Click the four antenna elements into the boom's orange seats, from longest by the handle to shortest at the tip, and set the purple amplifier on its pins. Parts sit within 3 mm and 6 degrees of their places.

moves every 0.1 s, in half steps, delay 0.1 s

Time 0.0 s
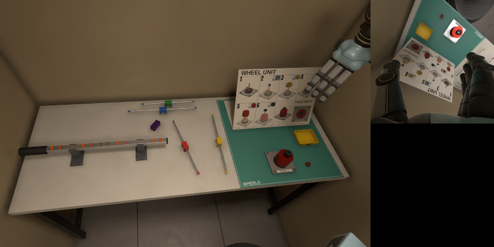C555 R648641401500600500420500440153t500408676i530590678m500590678r470590678e635520299

hold
B503500504
B511500516
B523501531
R491502504 B533501546
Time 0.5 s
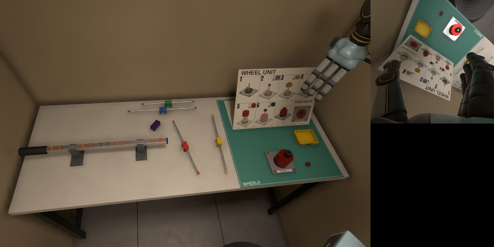C555 R641641404500600500422500438153t500408676i530590678m500590678r470590678e633520301

B541502556
B546503564
R496498499 B549503567
B549503565
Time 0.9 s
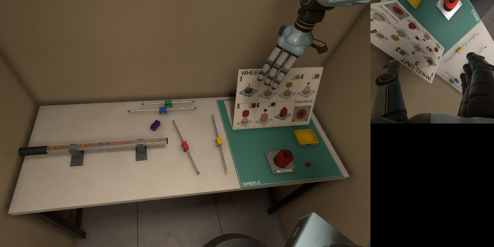C555 R597641418500600500434500425153t500408676i530590678m500590678r470590678e609520314

B545502561
B539502552
B530501541
R504500499 B519501526
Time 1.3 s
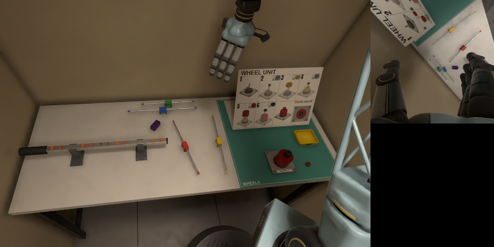C555 R552641424501600500447500415153t500408676i530590678m500590678r470590678e580520324

hold
R510498500
R506498499
hold
